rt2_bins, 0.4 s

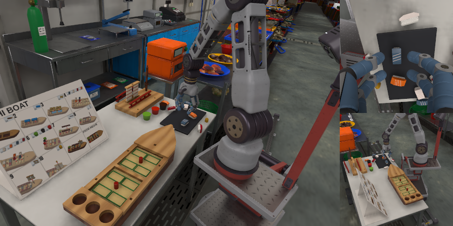R 183 -369 938, 1 1 -100, 24 -97 0, 37, tips 18 -27 146, 18 27 147, -18 27 147, -18 -27 147. Base. Camera 956 265 1507, -62 -59 -52, -73 68 10

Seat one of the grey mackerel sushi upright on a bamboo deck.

0 118 124 114 128 128 129 179 128 128 128 128 128 128 128 128 128 128 128 128 128 128 128
